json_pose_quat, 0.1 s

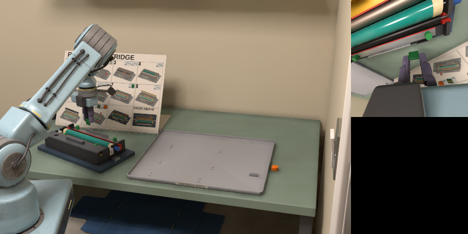R 196 569 871, 0 -1 -100, -70 71 -1, 19. Base. Camera 447 -1078 1529, 3 93 -37, 100 -4 -2
{"arm": {"position": [0.196, 0.569, 0.871], "rotation": [0.000, 0.381, -0.924, 0.005], "gripper": 0.019}, "base": [0.000, 0.000, 0.000]}

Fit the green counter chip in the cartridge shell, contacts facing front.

{"arm": {"position": [0.179, 0.580, 0.858], "rotation": [-0.001, 0.423, -0.906, 0.003], "gripper": 0.013}}
